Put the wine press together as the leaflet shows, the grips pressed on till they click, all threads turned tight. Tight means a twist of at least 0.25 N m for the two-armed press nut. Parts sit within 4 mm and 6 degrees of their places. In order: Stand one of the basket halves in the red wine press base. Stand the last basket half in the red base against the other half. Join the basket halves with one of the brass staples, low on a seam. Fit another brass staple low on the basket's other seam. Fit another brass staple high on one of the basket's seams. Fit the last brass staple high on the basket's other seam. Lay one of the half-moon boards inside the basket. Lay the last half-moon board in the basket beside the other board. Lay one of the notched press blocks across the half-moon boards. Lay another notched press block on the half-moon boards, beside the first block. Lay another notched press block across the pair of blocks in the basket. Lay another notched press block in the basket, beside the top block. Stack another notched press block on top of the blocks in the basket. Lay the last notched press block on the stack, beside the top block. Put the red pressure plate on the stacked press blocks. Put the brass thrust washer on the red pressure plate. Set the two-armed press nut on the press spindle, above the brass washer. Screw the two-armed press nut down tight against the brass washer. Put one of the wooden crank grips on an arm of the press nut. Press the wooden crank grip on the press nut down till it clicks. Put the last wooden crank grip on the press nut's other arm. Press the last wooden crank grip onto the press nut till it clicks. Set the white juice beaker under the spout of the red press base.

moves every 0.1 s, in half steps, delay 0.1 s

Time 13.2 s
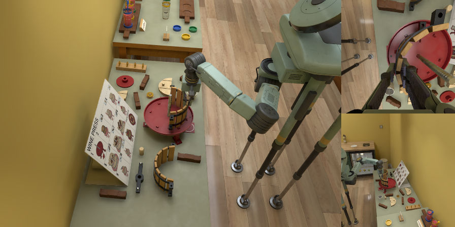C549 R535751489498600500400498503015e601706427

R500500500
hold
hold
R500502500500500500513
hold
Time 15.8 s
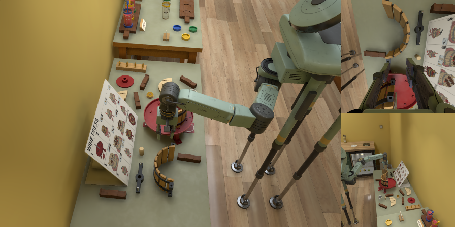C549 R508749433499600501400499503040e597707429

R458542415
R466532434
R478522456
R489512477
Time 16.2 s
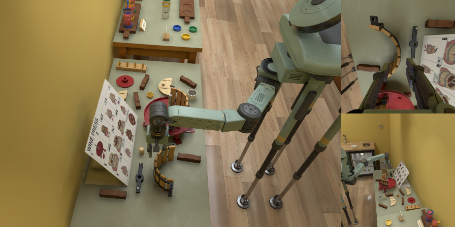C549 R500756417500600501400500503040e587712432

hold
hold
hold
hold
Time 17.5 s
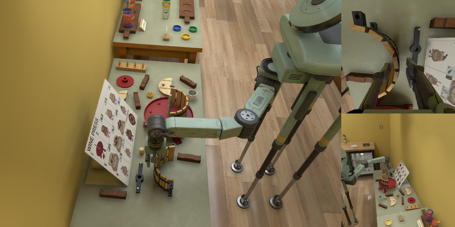C549 R498772415500600500400500504040e587719431

hold
hold
R500500500
R500500500500500500460
hold
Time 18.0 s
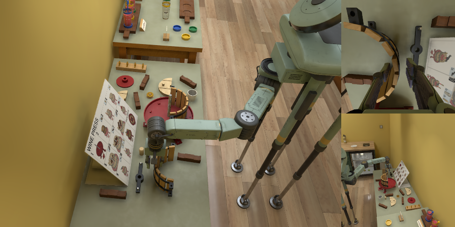C549 R499774415500600500400500504040e587720431

hold
hold
hold
hold
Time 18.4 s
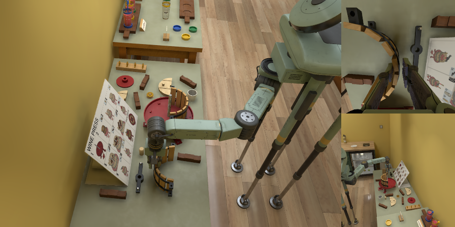C549 R499774415500600500400500504017e587720431

hold
hold
hold
hold
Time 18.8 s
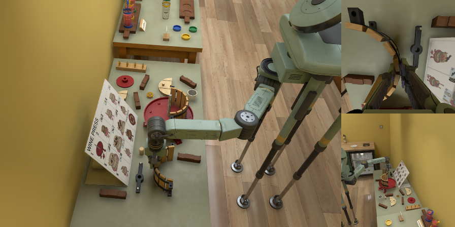C549 R499774415500600500400500504012e587720431

hold
hold
R500486500
R502470501
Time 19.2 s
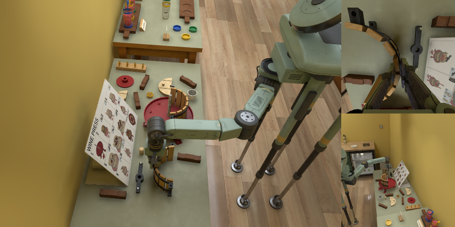C549 R499774415500600500400500504012e587720431

R510450506
R526438516
R552436530
R576444545e577474470
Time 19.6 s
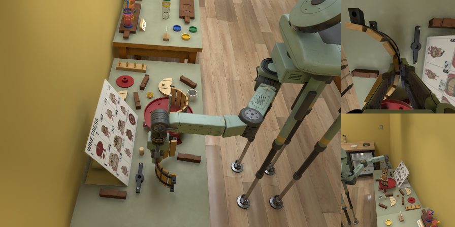C549 R502763417499600500400499504012e590716430

R582446553e581478472
R574446555501500498500
R552436553
R527428547
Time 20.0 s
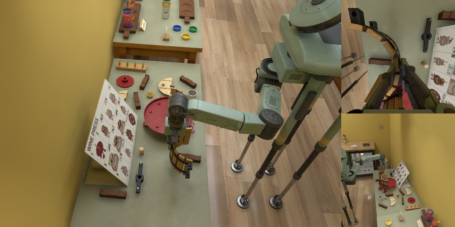C549 R518752428499600499400499503012e606710424

R497418543
R473408540
R455400538
R449400537
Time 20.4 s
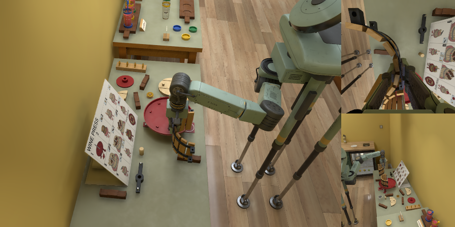C549 R517734437500600500400500504012e604701427

R444406541
R444418548
R442434560
R441450572
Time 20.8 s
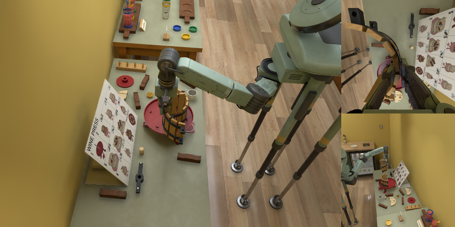C549 R505715446500600501400500504012e590691439

R439468583499498502500
R441484588
R448502588
R456518586
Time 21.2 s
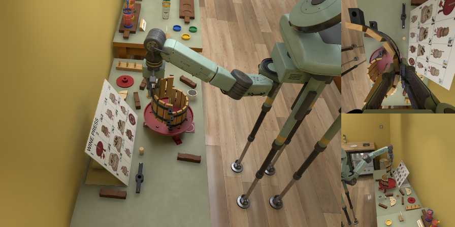C549 R492710464499600500400499503012e575687454

R470540575
R482560567
R497580554501500498500
R505594548e496546472
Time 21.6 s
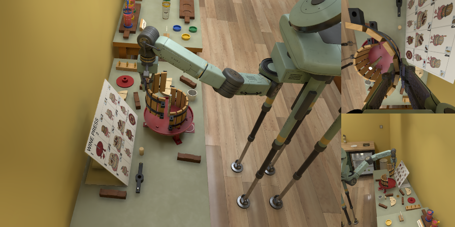C549 R486721480499600500400499503012e569691459

R512598541
R516594536
R517572522
R515552509
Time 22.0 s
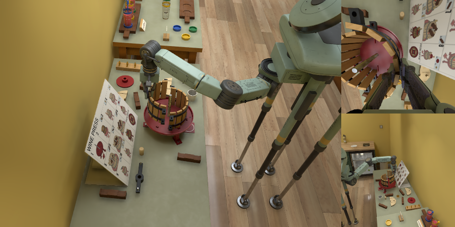C549 R488742489499600500400499503012e569700452

R513534501
R510522499
R506508499
hold
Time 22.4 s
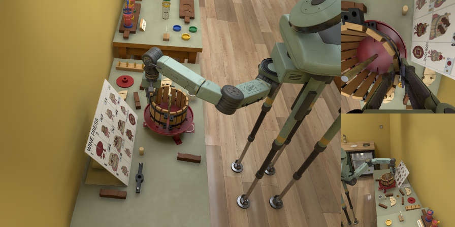C549 R491749489499600500400499503012e570704449

hold
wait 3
R504500500499500494500
R506504501500500493500
R503506502
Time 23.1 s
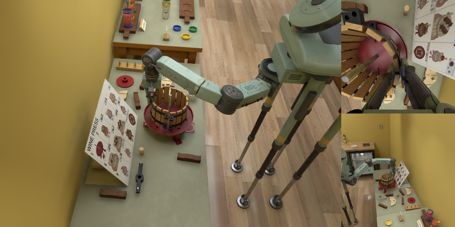C549 R491749490501600500400501503012e570704449

R502506501499500497500
R500508500
R500510500
R500508500
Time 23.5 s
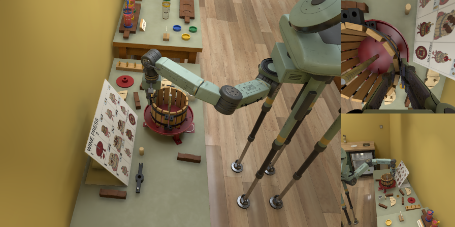C549 R491752490503600500400503503012e569705449

R501504498501500498500
R502502501
hold
hold
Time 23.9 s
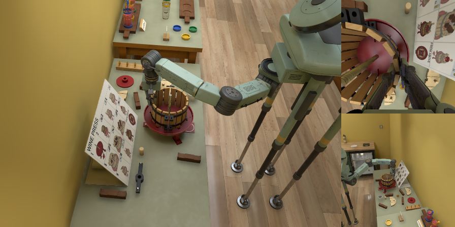C549 R491753490502600500400502503012e569706449

hold
R500498500
hold
hold
R500498500500500500500
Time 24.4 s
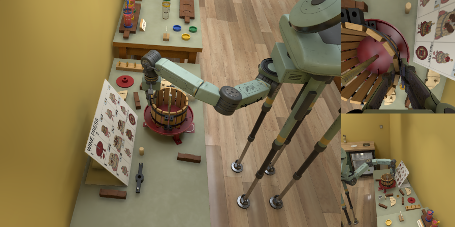C549 R491753490503600500400503503012e569706449

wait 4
R500500500500500500514
hold
hold
hold
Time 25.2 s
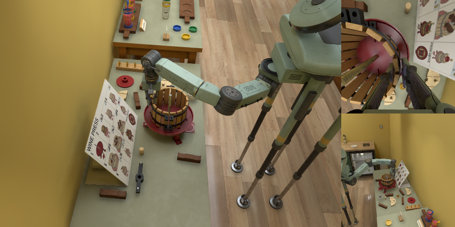C549 R491753490502600500400502503021e569706449

hold
hold
R500498500
R502488501
R502472501
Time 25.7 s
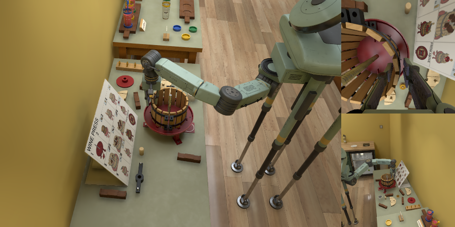C549 R491752490503600500400503503026e569706449

R501448503
R499436516500500500510
R496456552
R494482586
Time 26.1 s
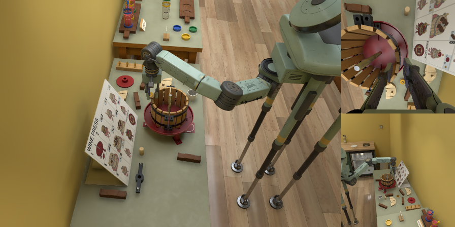C549 R492742492503600500400502503027e569701451

R493500606500502500500
R494504609497504501500
R493508611496512502500
R492516608492522505500
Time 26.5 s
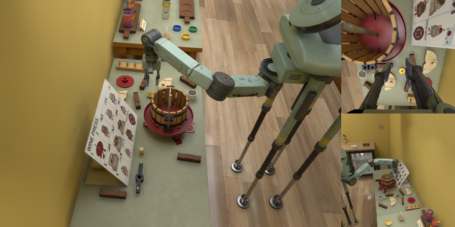C549 R490741515502600499400503505036e562699462

R492524603490532505500
R493532606486542508500
R492538601483550508500
R493542602481558512500
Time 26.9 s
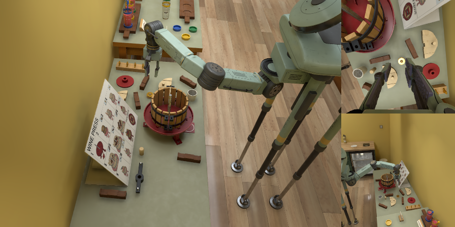C549 R489747538497599490405500531036e554699478

R493544599483560513500
R492544601483560513500
R491544602483560516500
R492544601487560518500
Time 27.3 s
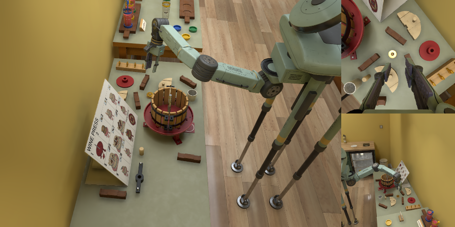C549 R487756559481596481428500569036e549702494

R492544601490560520500
R492542601494558522500
R491542602495560523500
R492544603495560523500
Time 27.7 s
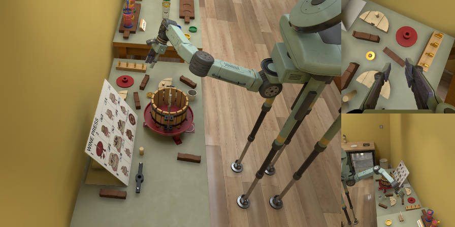C549 R485766582460590487465498594036e546705506

R492538589495552520500
R495532577496546518500
R495522553499532513500
R497512531500518507500
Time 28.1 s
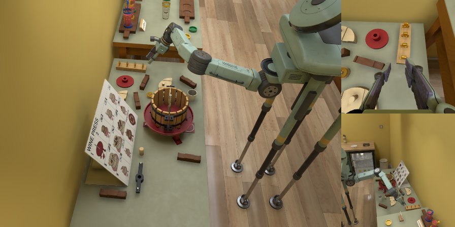C549 R484774600445583500502501600036e545710514

R497506512501508503500
R499502502
hold
hold
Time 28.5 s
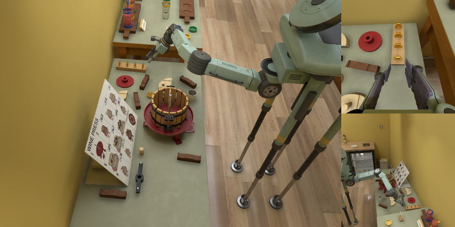C549 R484775603443582503507501600036e545711515

hold
R498502499
R493510500
R486520500502502501500
R477532502
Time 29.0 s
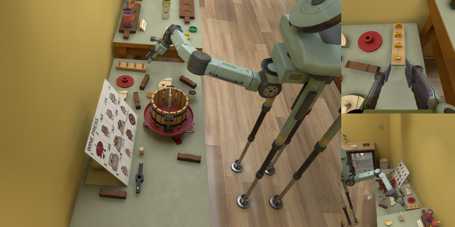C549 R483776603443582504507500600036e545711515

R474538500
R475538503
R479530503
R485522502
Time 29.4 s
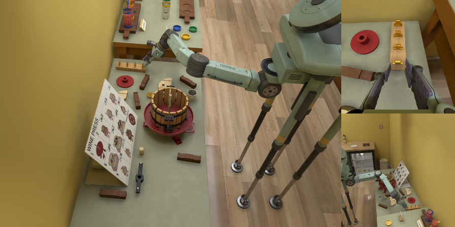C549 R477784603443582504508500600036e544717517

R490516501
hold
R498502499
R498500499500500500464
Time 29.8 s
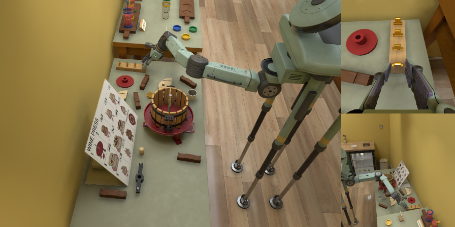C549 R476787604443582505508500600036e544719518

hold
R500500500
hold
hold
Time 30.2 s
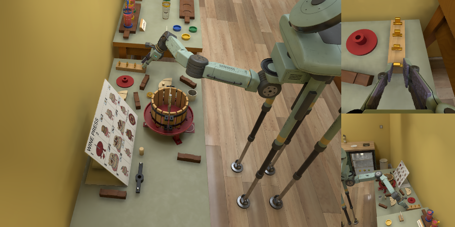C549 R475787603443582505508500600022e544719518

hold
hold
hold
hold
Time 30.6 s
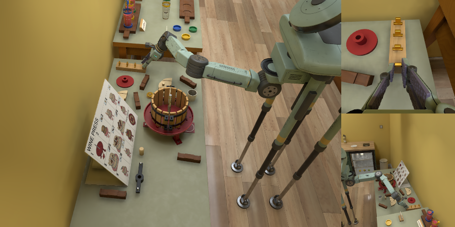C549 R475787603443582505508500600017e544719518

hold
R500492500
R500484500
R502472501
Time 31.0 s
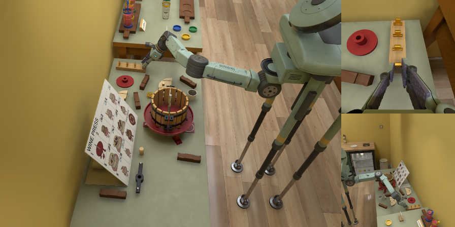C549 R475786603443582505508500600017e544719518

R501462498
R500446496500502500500
R503432488500504500500
R509422466500510500500
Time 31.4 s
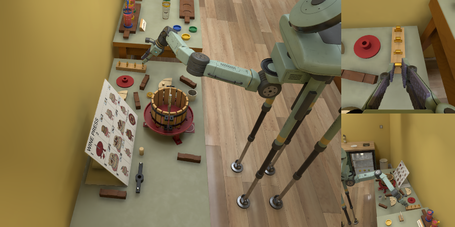C549 R476776603443582505509500600017e544715517

R515420438500518500500
R517420423500522500500
R517420419501524498500
R518418417501526498500
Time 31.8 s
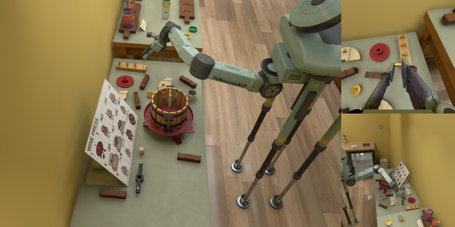C549 R479759590443581513522500598017e547705501

R518418417498526499500e527496396
R518418417498524499500e527508404
R519422416500524500500e534498411
R519426416500524500500e540492417
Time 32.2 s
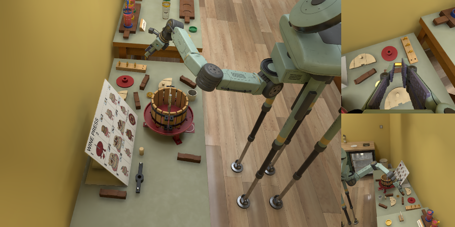C549 R483741572447582523539500592017e553702479

R520432411500524500500
R520446407499524497500
R522460400499526497500
R523476394500526500500
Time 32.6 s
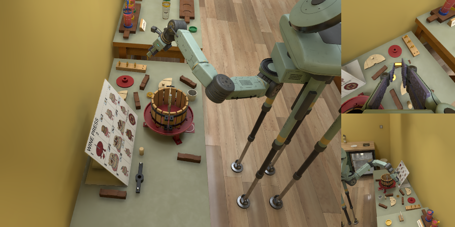C549 R487728553452582532555500583017e562701461

R525488388500524500500
R526496386501524498500
R526502386501524498500e560536434
R526504386500524500500
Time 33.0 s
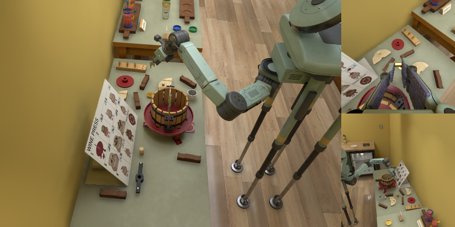C549 R493725529458581540570500572017e573708444

R527502385498526499500
R527500385498526499500
R525502384500524500500
R526502382501524498500
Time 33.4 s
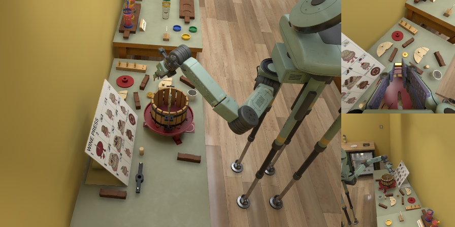C549 R498725504466582547582501558017e585716433

R526502386499524497500
R526502382498526499500
R527502385500524500500
R526502386500524500500
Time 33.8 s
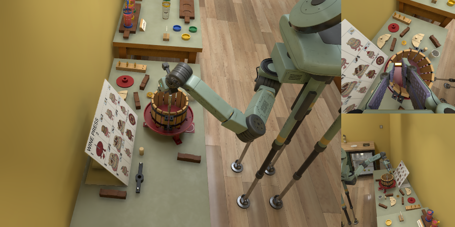C549 R504726479476582552591500542017e593722427

R526504386498524499500e516490493
R526508389498526499500e525464494
R525516395498524499500e521452497
R518536417498524499500e512474500
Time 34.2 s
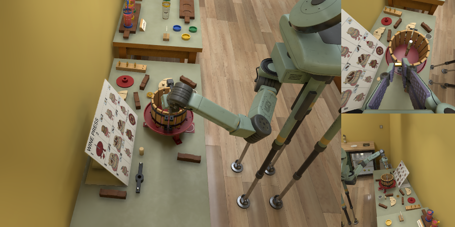C549 R510727455486582556597500524017e598720425

R512560442500524500500e503494499
R507584469500524500500e499522497
R504602486500524500500e495542497
R500598500506520499500e491554499
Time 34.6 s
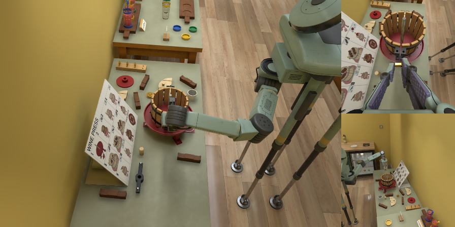C549 R512741444496581558600500507017e599719425

R500578507514514500500e488556500
R502554513528508501500
R500530514535502500500
R499518516538500500500
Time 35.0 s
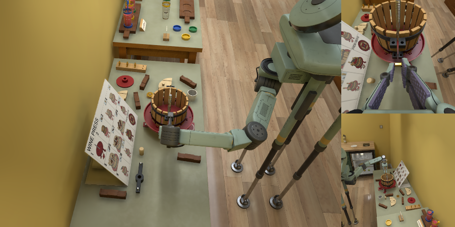C549 R513756446502572570600500498017e597731425

R500516519536500499500
R501512522524500499500
R500506523512500500500
R502502520
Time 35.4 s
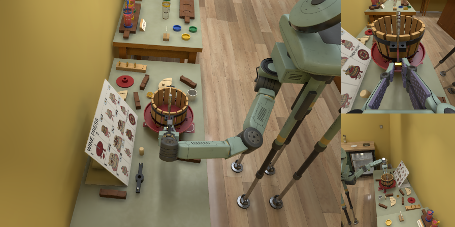C549 R512759451502555583600500498017e596741426

R500502514
hold
R501500503
hold
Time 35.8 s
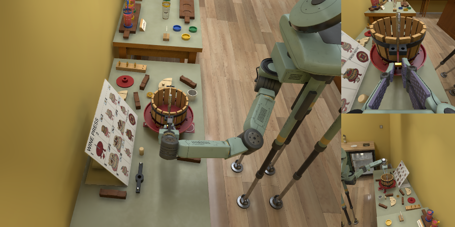C549 R513759453502555584600500498017e597743426

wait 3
R499500502
R500500504
R502500508501500498500
R503500507
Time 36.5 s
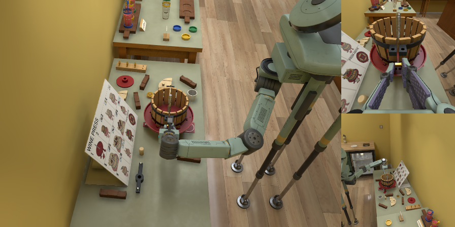C549 R513759454502555584600500498017e597743426

R502500504
R501500506
R501502506
R500504504497500501500
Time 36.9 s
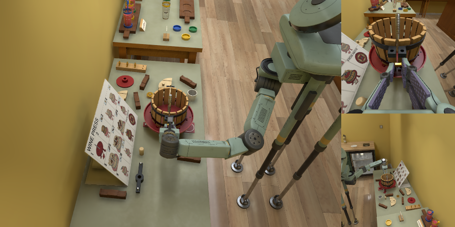C549 R513759455502554584600500498017e598743426

R500506504493500500500
R499506506488500500500
R500506507483500501500
R502506508478500501500
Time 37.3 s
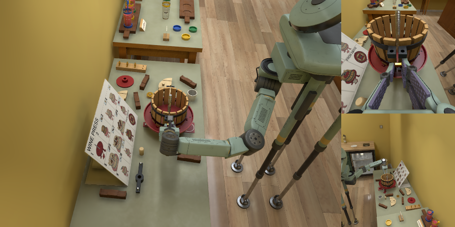C549 R513760456502558581600500498017e598743425

R502504508477500500500
R499504509479500499500
R500506507484500499500
R500504504488500500500
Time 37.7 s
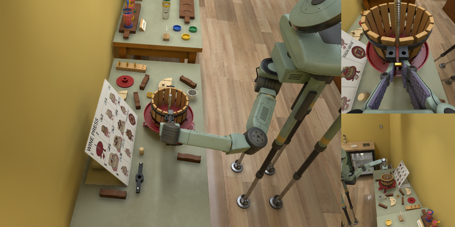C549 R513762458502571571600500498017e600738424

hold
hold
hold
R500500500500500500510
